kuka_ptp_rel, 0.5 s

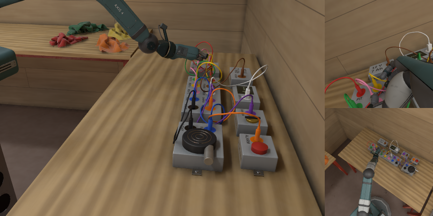R joints 54 62 79 -29 72, 555 -615 105, 86 -21 -47, -23 -97 0, 25, tips 16 19 107, 16 75 108, 6 43 74. Torso joints 681. Base. Camera -618 -833 481, 85 27 -46, 30 -95 0

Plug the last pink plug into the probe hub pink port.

PTP_REL {A1 0.82, A2 -15.87, A3 26.88, A4 -10.71, A5 0.10}
GRIP(25.7)
